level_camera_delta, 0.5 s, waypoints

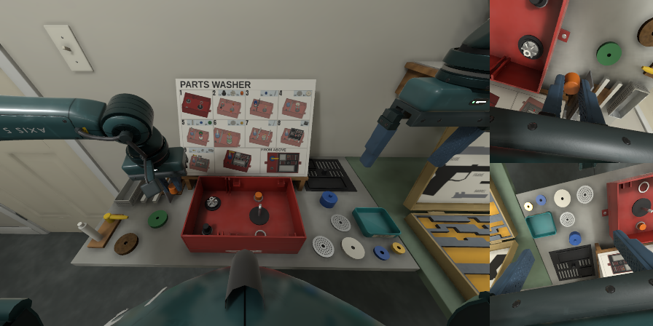R 269 181 212, 0 100 0, -100 0 0, 110. L -185 327 273, -3 98 18, -99 -1 -14, 21. Base. Head 0 42. Camera 478, 0 67 74, 100 0 0

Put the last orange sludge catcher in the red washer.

R500501500500500500500 L610500450499509500479 B500500500
